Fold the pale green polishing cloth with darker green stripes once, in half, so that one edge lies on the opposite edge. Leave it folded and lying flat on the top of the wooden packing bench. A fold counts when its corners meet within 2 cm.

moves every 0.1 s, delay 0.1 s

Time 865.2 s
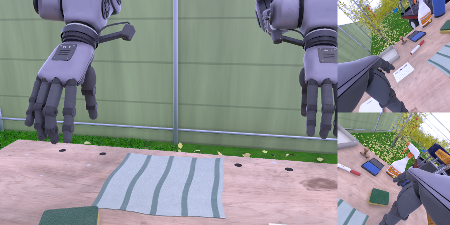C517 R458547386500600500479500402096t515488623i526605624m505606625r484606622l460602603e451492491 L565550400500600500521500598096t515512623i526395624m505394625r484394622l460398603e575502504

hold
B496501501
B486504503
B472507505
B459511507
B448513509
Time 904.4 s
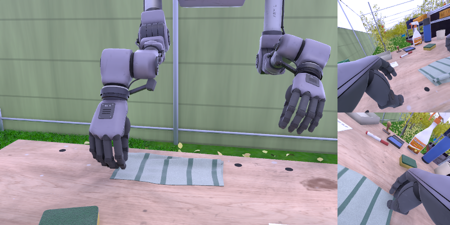C517 R470582423509599514480515403013t515533624i522562625m505560625r488561622l469562609e486521519 L567565438461590482514525596050t515486624i523420625m505421625r486420622l465421610e590544549

R501507493502498503500t500504500m500495500r501494500l501496500
R500506494501499503500t500504500i500495500m500495500r501494500l501496500
R500505496501499502500t500505500i500495500m500495500r500495500l501496500
Rt500505500i500495500m500496500l501496500
Rt500505500i500495500l501495500
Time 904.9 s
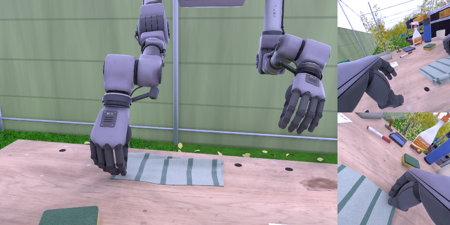C517 R470586421504599517482517403000t515539625i521555625m505552625r489552622l470556609e486515514 L567565438461590482514525596050t515486624i523420625m505421625r486420622l465421610e590544549

Rt501506498i500496499m500498499
R500500500t502519492i499489496m500494497
R500501499t503523490i499488495m500493497
R500504499501500500500t502512495i499493497m500496498
R500507499t501502500i500497499m500499500
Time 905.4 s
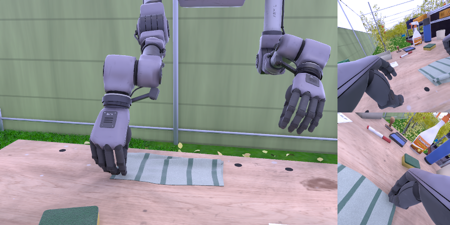C517 R470586420504599517482517403000t514545623i521552625m505550625r489551622l471552609e485514513 L567565438461590482515525596050t515486624i523420625m505421625r486420622l465421610e590544549

R500507499501500500500t501500499i500498499
R500506500i500498499
Rm500498499r500496500l501497500
Rt502519492i499490496m500494497l501496500
Rt505534482i499482491m500490494
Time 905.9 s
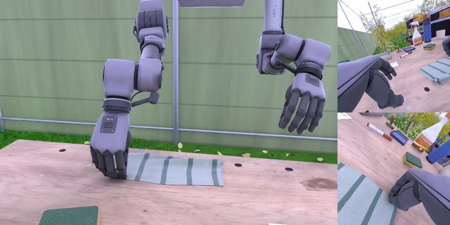C517 R470588420504598518482518403000t515542623i521552625m505550625r489549622l471551609e485511510 L567565438461590482514525596050t515486624i523420625m505421625r486420622l465421610e590544549

Rt507541475i498477488m500488493
hold
R500501503t508536476
R500501505500501500500
R500502507500502500500
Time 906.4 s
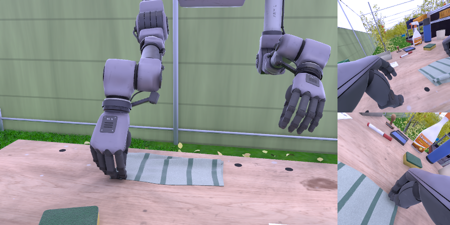C517 R470588420504598518481518403000t514549622i521552625m505550625r489547622l472548609e485511511 L567565437461590482515525596050t515486624i523420625m505421625r486420622l465421610e590544549

R501502508
R501502509501502500500
R501502509501502500500
hold
hold
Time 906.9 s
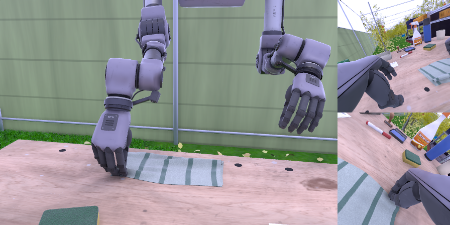C517 R470588424505598518478518404000t514549622i521552625m505550625r489547622l472548609e486517516 L567565437461590482515525596050t515486624i523420625m505421625r486420622l465421610e590544549

R501502502
hold
hold
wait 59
R501502505496500501500t507530481i498480489m500490494r500502500l499503501
R502502508493500502500t503507495i500497497m500504499r499508500l498511501
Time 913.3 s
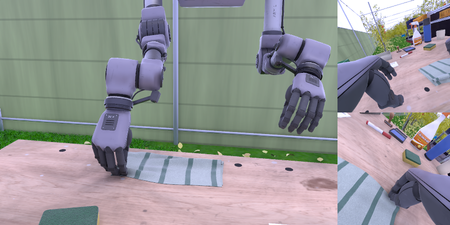C517 R470588424505598518478518404000t514549622i521552625m505550625r489547622l472548609e486518516 L567565437461590482514525596050t515486624i523420625m505421625r486420622l465421610e590544549

R502502509493500502500t501479503i501513500m500519500r498526502l495526501
R502502506495500501500t501470503i502517501m500523501r498525500l495526500
R501501504497500500500i502520500m500518500r498518499l497515499
R501502505498500500500t500480501i502517500m500515501l499505499
R501502505t500493500i501514500m500511501
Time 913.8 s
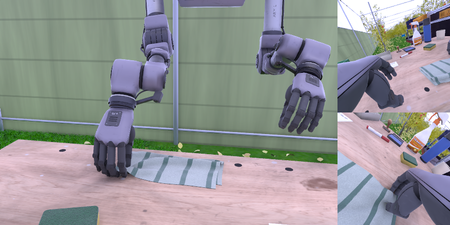C517 R471588427503600508478508403034t515522624i523570625m505571624r487574622l466575610e489525525 L567565438461590482515525596050t515486624i523420625m505421625r486420622l465421610e590544549

R502502504499500500500t500498500i501509500m500509501
R502502504499500500500t500501500
R502502504499500500500i500503500m500505501
R501502504499500500500i500498501m500503502
R501502504i499495501m500501502
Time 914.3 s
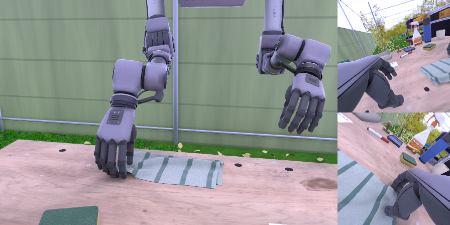C517 R471588428502600505478506403047t515518624i524581625m505579624r487575622l466575610e490528528 L567565438461590482515525596050t515486624i523420625m505421625r486420622l465421610e590544549

R502503504500500500500i499494501
R502503504i500496500m500499501
Rm500497501
R501503503m500496501
Rm500496500
